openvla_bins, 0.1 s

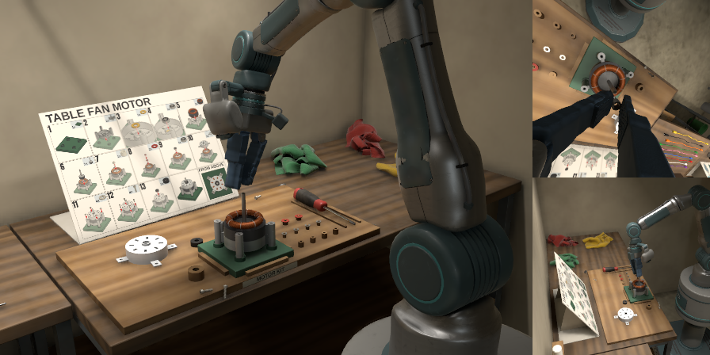R -60 9 1151, -17 98 11, -60 -2 -80, 14. Base. Camera 579, -2 -94 -35

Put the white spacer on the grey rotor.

131 129 127 128 128 128 33 128 128 128
